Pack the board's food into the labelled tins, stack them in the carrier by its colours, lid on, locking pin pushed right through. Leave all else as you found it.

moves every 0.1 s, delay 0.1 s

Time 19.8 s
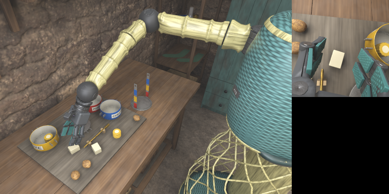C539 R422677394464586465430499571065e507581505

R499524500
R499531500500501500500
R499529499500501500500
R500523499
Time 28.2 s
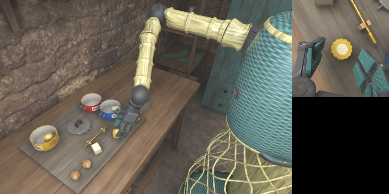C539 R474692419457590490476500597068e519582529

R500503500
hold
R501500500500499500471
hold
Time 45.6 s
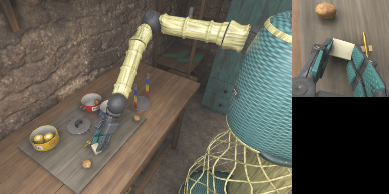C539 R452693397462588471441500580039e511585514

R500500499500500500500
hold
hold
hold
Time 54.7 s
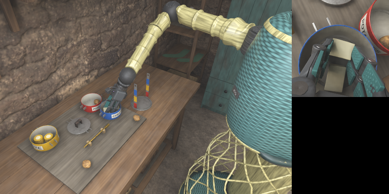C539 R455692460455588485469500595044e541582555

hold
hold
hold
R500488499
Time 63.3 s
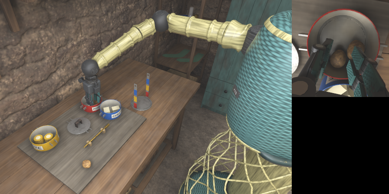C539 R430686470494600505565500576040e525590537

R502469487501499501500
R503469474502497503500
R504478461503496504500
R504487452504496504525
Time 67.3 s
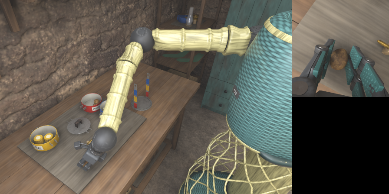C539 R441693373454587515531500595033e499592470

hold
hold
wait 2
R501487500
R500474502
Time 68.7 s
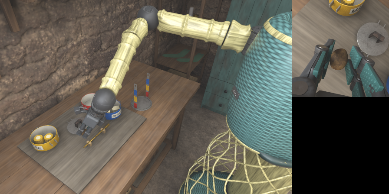C539 R436671406452587508516500599033e507575505

R492490552500494500500
R492493553500494500500
R491498553500494500500e523500541
R491502553500495500500e523502538
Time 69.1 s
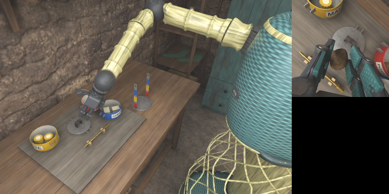C539 R432668429451587503506500600033e517572524

R492505553500495500500e523503535
R492507553500494500500e524505534
R492508553500494500500
R492509552500494500500
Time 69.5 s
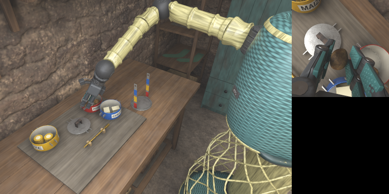C539 R428671452452588499498500600033e527574539

R492509548501495501500
R493508542501495501500
R495506531500496500500
R497504522500498500500
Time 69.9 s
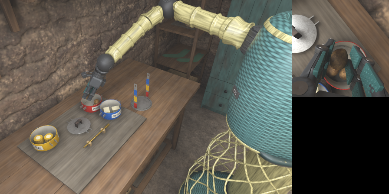C539 R424674471452587495490500600033e534575547

R499502510
R500500503
R500499499
hold
hold
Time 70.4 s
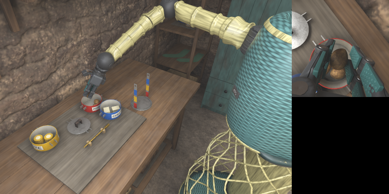C539 R424675473451587495490500599033e535575548

hold
R501510499
R503521499
R502527499
R501526499e497517498
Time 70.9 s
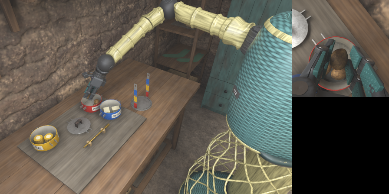C539 R425681473452587495490500599033e534579547

R500521500
R501516500
R500508499
R501503499500499500506
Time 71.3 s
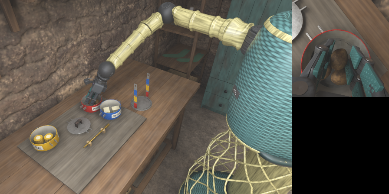C539 R425690473452587495490500599033e533583547

hold
hold
R500499499
hold
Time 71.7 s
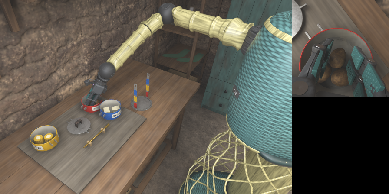C539 R425690473452587495489500599039e533583547

hold
hold
R500487500
R500474500
R499465499500498500500
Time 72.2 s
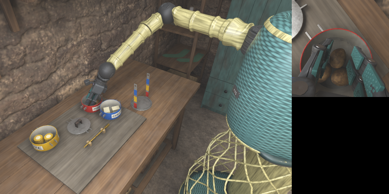C539 R424686473451587495489500599039e534580548

R498465500500495500500
R497474501500490499500
R497484501501485499500
R496490501501483499500
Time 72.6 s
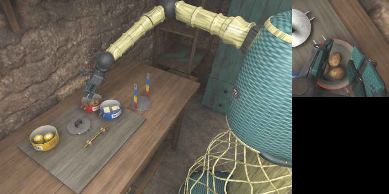C539 R424674473453588489478500598039e537574550

R496490501501482499500
R497491501501482499500
R496491501500482499526
R497492501500482499500
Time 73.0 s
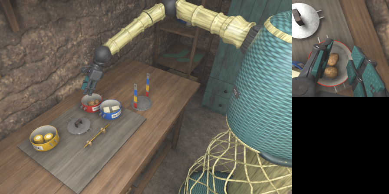C539 R422670474459589479453499588039e538574551

R496493502501482499500
R496493502501482499500
R495493502501482499500
R493496503501482499500
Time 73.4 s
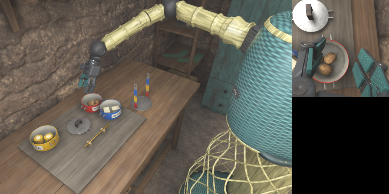C539 R420667475468590469431500572065e537577551

R491499503501482499500
R491503503502482499500
R492504503502483500500
R493505503502484500500
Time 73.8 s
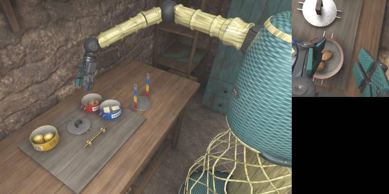C539 R417667476479591463414500551065e534582547

R493504503501485500500
R495504502501488500500
R496503501501492500500
R498501500501496500500
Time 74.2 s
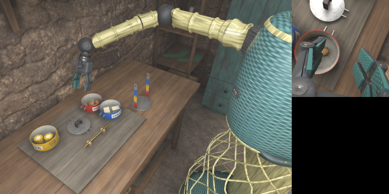C539 R414669478487591461406500533065e530586543

hold
hold
R501510500500499500461
R501521501
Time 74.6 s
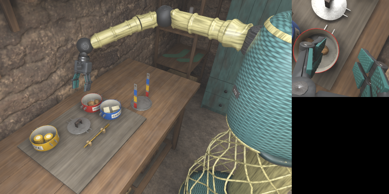C539 R414669477488591461405500530065e530587543

R501528500500499500500
R500528499
R501526499
R501523500
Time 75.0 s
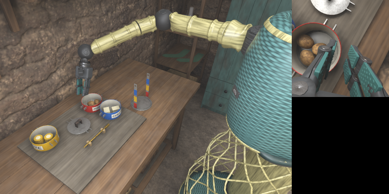C539 R414681477488591461404500529026e529593541

R500518500
R500513500
R500506499
R501502499
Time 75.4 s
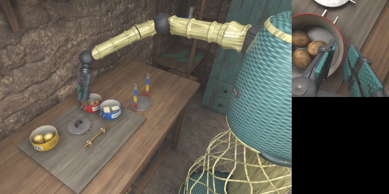C539 R414688478488591461404500529026e528596540

hold
R500499500501500500474
hold
hold
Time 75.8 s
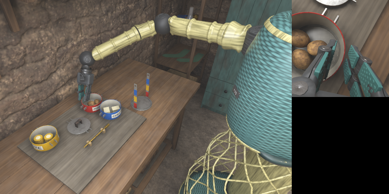C539 R414689478488591461404500529018e528596540

hold
hold
hold
R500487499
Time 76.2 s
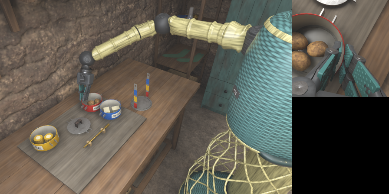C539 R414689478488592462404499529008e528596540

R500474499
R501464499
R502461499
R500457500
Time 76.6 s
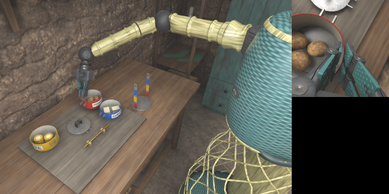C539 R414678478488592462404499529008e529589542

R500453500
R501448499
R503444499
R509444501
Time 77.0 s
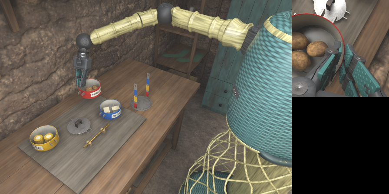C539 R414657478488592462404499529008e532579545

R518448503
R532459505
R545472507499501499500e534490530
R553484508
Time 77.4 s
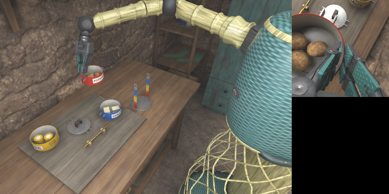C539 R424638480487592462404499530008e543570555

R555491509
R556495509
R556498509500500499500
R555501509
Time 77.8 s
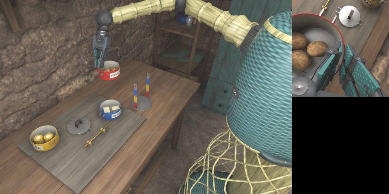C539 R448634484486591462405499530008e562569569

R553502508
R549503508
R544504507
R539506506
